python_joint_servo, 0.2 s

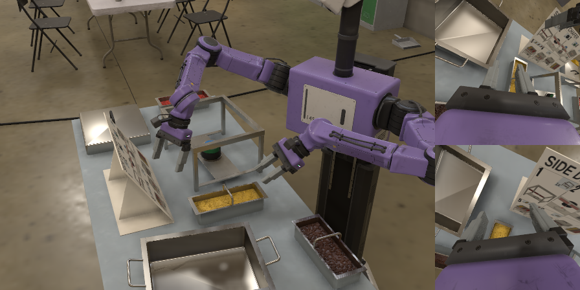R joints 125 47 56 92 73 80 14, 619 -273 276, 38 -6 -93, 6 -99 9, 90. L joints 95 45 88 132 32 65 70, 470 -7 272, 60 -51 -62, -36 -86 36, 36. Torso joints 734. Base. Camera 1406 690 1092, -62 -59 -52, -68 73 -2
right.servo_j([2.176, 0.815, 0.985, 1.609, 1.274, 1.398, 0.244])
right.gripper.move(0.090)
left.servo_j([1.658, 0.791, 1.529, 2.303, 0.559, 1.143, 1.229])
left.gripper.move(0.036)
torso.move(0.734)
base.move(0.000, 0.000, 0.000)

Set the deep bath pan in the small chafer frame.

right.servo_j([2.178, 0.818, 0.985, 1.612, 1.272, 1.397, 0.246])
left.servo_j([1.659, 0.789, 1.529, 2.304, 0.556, 1.145, 1.230])
base.move(0.023, 0.001, 0.109)
